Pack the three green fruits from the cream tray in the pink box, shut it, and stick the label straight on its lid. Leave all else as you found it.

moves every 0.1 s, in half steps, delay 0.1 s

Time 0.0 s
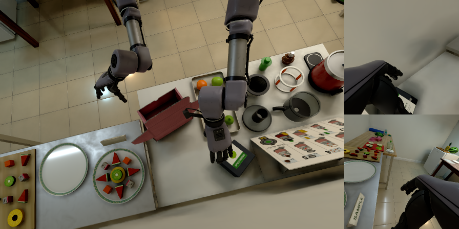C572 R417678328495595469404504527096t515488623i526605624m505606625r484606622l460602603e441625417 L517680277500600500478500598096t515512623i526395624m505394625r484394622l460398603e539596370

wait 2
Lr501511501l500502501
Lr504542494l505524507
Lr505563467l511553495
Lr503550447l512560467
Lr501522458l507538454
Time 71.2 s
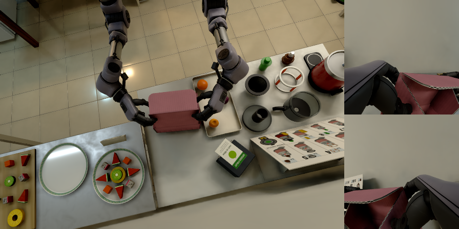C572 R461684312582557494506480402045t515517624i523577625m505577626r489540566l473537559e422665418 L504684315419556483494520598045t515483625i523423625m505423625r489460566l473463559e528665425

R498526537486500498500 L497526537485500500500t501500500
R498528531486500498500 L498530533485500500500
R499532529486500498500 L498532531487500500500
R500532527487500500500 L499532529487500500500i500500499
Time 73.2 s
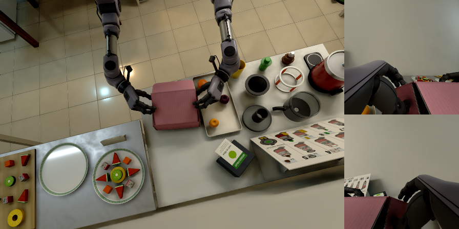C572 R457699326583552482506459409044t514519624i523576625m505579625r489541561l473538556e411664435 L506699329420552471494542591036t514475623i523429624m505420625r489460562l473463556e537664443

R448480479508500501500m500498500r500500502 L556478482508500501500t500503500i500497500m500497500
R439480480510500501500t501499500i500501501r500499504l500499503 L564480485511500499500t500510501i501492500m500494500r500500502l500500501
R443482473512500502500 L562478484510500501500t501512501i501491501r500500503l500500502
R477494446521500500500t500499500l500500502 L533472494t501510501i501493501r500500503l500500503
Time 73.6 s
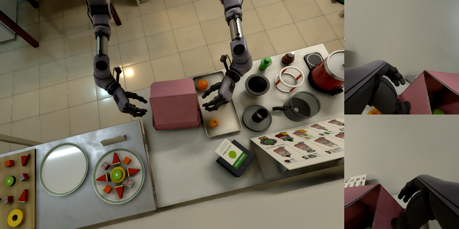C572 R446695323583554485506465407044t515517625i523577625m505577625r489540565l473537558e401663432 L517694326420554474494536593047t514481623i523422624m505416625r489460563l473463557e546663441

R514506418531500502500 L504466508t500506501m500500501r500500502
R533512410539500502500 L487462515i500498500m500502500
R535512417541500503500 L483458513i500499500m500503500r500500501
R535512429541502505500 L482460515498500499500t500501500
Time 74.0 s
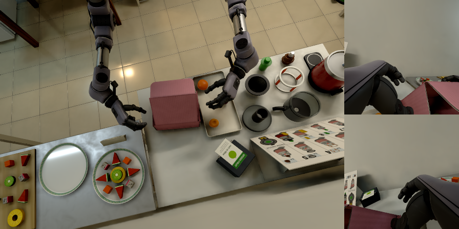C572 R448696308583556498507487401045t515517625i523577626m505577625r489540566l473537560e406664416 L518687327419554475494534594058t515489624i524417625m505415625r489460565l473463559e550662442

R541514438541502505500 L482460515496500499500m500501500
R551518451541500505500 L482462515494500500500
R558520462541500505500 L481462515494500500500
R564522477541500505500 L479464514492500499500
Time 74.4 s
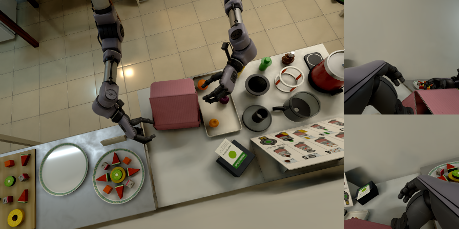C572 R458700296581556515507516402045t515517625i523577626m505577625r489540566l473537560e418661397 L514679331420553473494537593058t515490624i524417625m505417625r489460566l473463559e547662446

R569526487541500505500 L476466515490500499500
R574530492541500505500 L470470514489500501500
R577532495539500504500 L467472512489500501500
R570532499530500503500 L463476511489500501500
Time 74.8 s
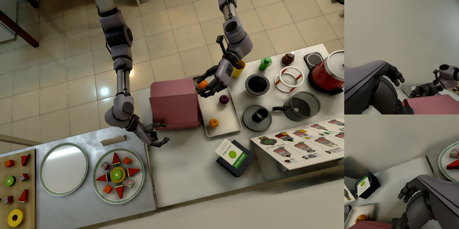C572 R472705295580551531506544410045t515517625i523577626m505577625r489540566l473537560e430655384 L509672333420552469494544590058t515490624i524417625m505417625r489460566l473463559e541662450

R554530503522500503500 L461482511490500499500
R529528509 L460486508492502499500
R511524512 L462488507494502500500
R499516510 L475492505
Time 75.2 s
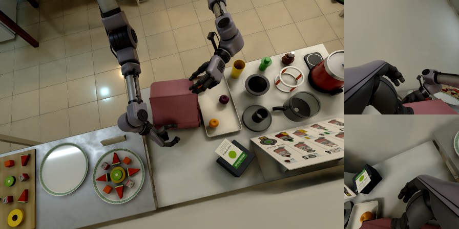C572 R482711296579548538506556417045t515517625i523577626m505577625r489540566l473537560e437649376 L501668335420550466494549587058t515490624i524417625m505417625r489460566l473463559e529662452

hold
R501500498500500500500
R501500498
hold
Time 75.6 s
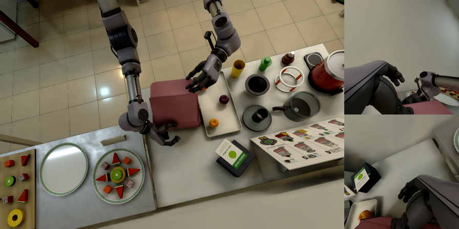C572 R482712296579548538506556417045t515517625i523577626m505577625r489540566l473537560e437649377 L499668335420550466494550586058t515490624i524417625m505417625r489460566l473463559e524662452

hold
hold
R499498502 L499520508492500499500
R498496506500502500500 L499538516485500500500
R499500510 L500542519484500499500
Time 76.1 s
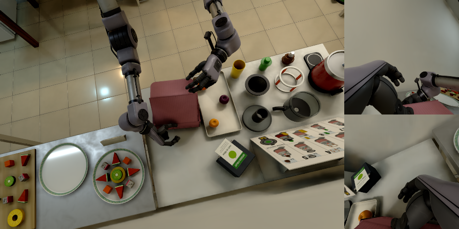C572 R481712296579548538506556417045t515517625i523577626m505577625r489540566l473537560e437649377 L499669336420549465495552585058t515490624i524417625m505417625r489460566l473463559e525662453

R499502508 L500538515484500499500
R499502504 L498542512485500500500
L499552516485502500500
R499502502 L500556515485502500500
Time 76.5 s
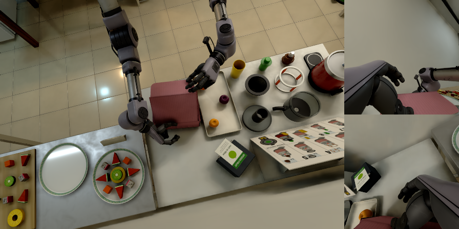C572 R481712298580548537505556417044t515518625i523577626m505577625r489540566l473537560e437651379 L499677339421545460495561579058t515490624i524417625m505417625r489460566l473463559e532661457

L500554506487500500500
L502544494492500499500
Rt499498500 L501536484498500499500
Rt498498500 L501528477508500501500
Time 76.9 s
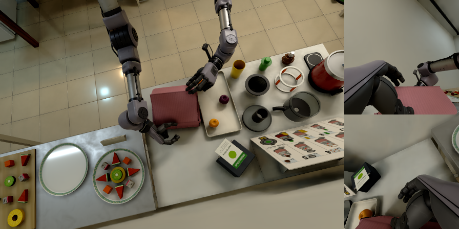C572 R481712298580548537505556417044t516518624i523577626m505577625r489540566l473537560e437651379 L499688340420542456495568573058t516489624i524417625m505417625r489460566l473463559e537661455

L502524475516500501500
L502522482519500500500
L500522487517500499500
Rt498498500 L499524497t498500500
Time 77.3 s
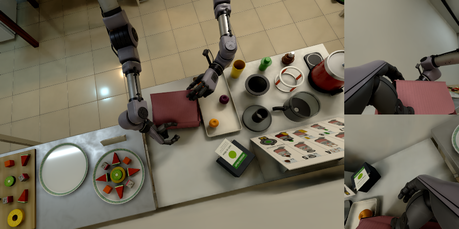C572 R481712298580548537505556417044t516518624i523577626m505577625r489540566l473537560e437651379 L499693336420545460495561579058t516490624i524417625m505417625r489460566l473463559e536663450

L498528506500500500500
Rt498497500 L499530508494500500500t497500500
L500526506
L499516502
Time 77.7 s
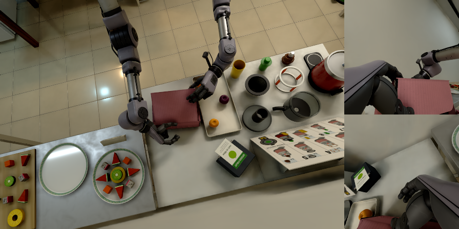C572 R481712298580548537505556417044t515517624i523577626m505577625r489540566l473537560e437651379 L499699336420546461495559580059t515490624i524417625m505416625r489460566l473463559e536663449

hold
hold
Rt497497500 Lt499498500
Lm500502500
L501500504513500500500
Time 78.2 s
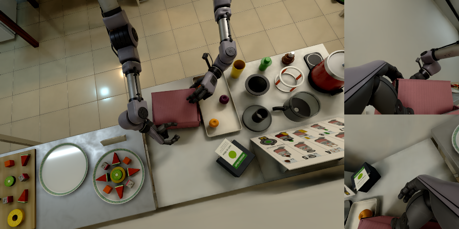C572 R481712298580548537505556417044t515517624i523577626m505577625r489540566l473537560e437651379 L499701336420546461495560580060t515491624i524417625m505416625r489460566l473463559e536663448

L500498506527498500500t499497500
L499496508533498502500m500503500
L499496508533500502500t501496500i500502500m500503500
L499498508535500501500t502492500i500504500m500505499r500500498l500500498
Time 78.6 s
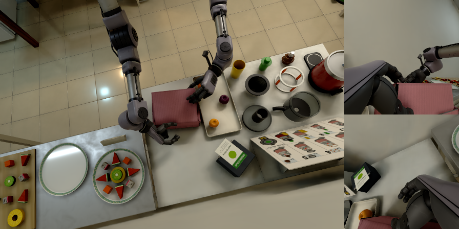C572 R481712298580548537505556417045t514517624i523577626m505577625r489540566l473537560e437651379 L499700338420551469494545589060t514490624i524417625m505414626r489460566l473463559e532663450

L499500508535498501500t501491500i500505500m500506499r500500497
Rt500498500 L500508513529498501500t500503500i500498500m500503500r500500501l500500501
Rt500499500 L501514515523500501500m500503500r500500502
Rt501501500 L499520516518500502500
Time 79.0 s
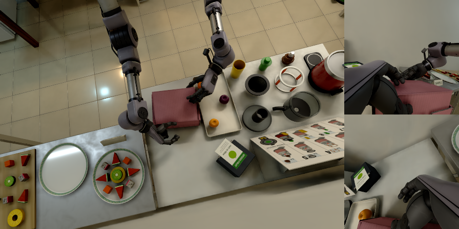C572 R481712298580548537505556417047t513514624i523577626m505577625r489540566l473537560e437651379 L499701340419556480493525597054t515486625i524419625m505414626r489460565l473463559e526662451

Rt502502500 L498520512512500502500m500504500
L497522510508500501500m500505499
Rt501502500 L499524508506500500500
L501520504506500500500m500505499
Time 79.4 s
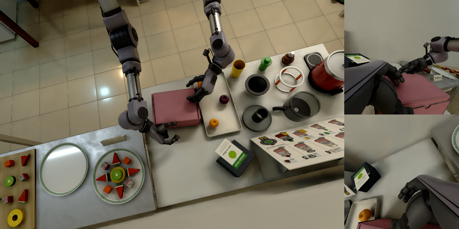C572 R481712298580548537505556417046t515516624i523577626m505577625r489540566l473537560e437651379 L499705342419556484493517598059t515490624i524417625m505416625r489460566l473463560e525662451

L501516503m500504500
L500510500
L499504502503500499500
L499502502m500501500
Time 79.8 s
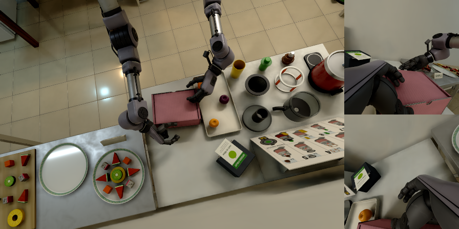C572 R481712298580548537505556417045t515517624i523577626m505577625r489540566l473537560e437651379 L499707343419556486493515599057t515490624i524417625m505418625r489460566l473463560e526663451

hold
R499496502498500499500t500499500i500502500m500501500 L499500502
R499476502491500495500 L499492502
R499456504484502491500 L499480502502500501500m500501500
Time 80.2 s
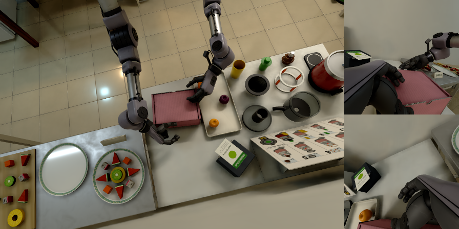C572 R481711298580548536505555417046t515516624i523578626m505578625r489540566l473537560e437651379 L499707343419557486493514599058t515490624i524417625m505418625r489460566l473463560e525662451

R494450504475502486500t500499500 L500466500503500503500m500499500
R490456505468502483500 L502460501507500504500m500498500
R485466508466502483500 L506460506511498506500
R482468509464504480500 L513462513513498506500
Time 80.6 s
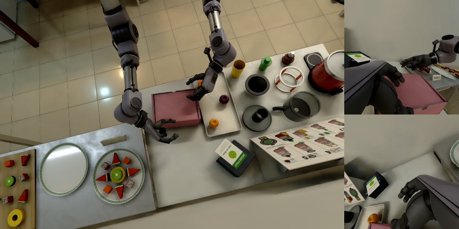C572 R480702298585546526508537408047t515516624i523579626m505578625r489540566l473537560e435656388 L499700343418556488493510599058t515490624i524417625m505418625r489460566l473463560e524662452

R480472510464504480500 L519466519513498506500
R479472512466504481500 L523470520511500506500
R477464514466502481500 L524472523510500503500
R477462514469502484500 L522476522506500502500
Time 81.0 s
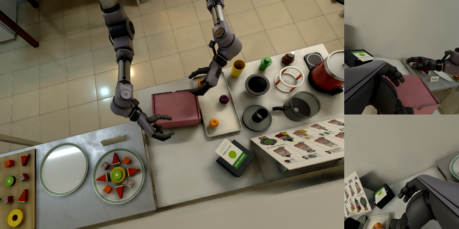C572 R476695300591539514509513401047t515516624i523579626m505578625r489540566l473537560e429661397 L503693347416553492491502600058t515490624i524417625m505417625r489460566l473463560e528661455

R482474509478502489500 L514484515
hold
hold
hold
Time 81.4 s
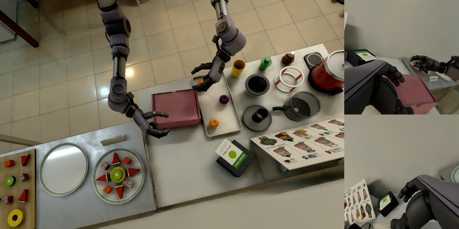C572 R473691302593535508509500400047t515516624i523579626m505578625r489540566l473537560e424662402 L505691350416553493491500600058t515490624i524417625m505417625r489460566l473463560e532660459

R500500500
hold
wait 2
B501502505
B503510518
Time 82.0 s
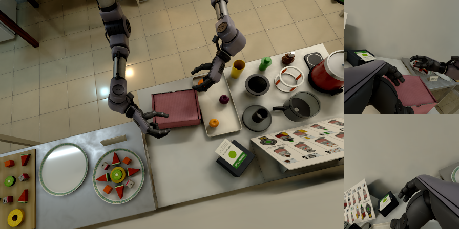C572 R473691301593535508509500400047t515516624i523579626m505578625r489540566l473537560e424662402 L505691350415553492491500600058t515490624i524417625m505417625r489460566l473463560e533660458

L503500499 B506522536
B508534552
B510540562
B510543567
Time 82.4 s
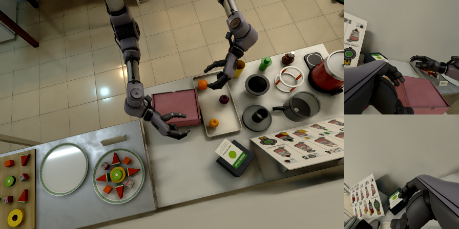C572 R498691300592535519520500402047t515516624i523579626m505578625r489540566l473537560e435662397 L525691352417553483480500598058t515490624i524417625m505417625r489460566l473463560e538660462

R499502502 B510540563
B508534554
B506524538
B503512519
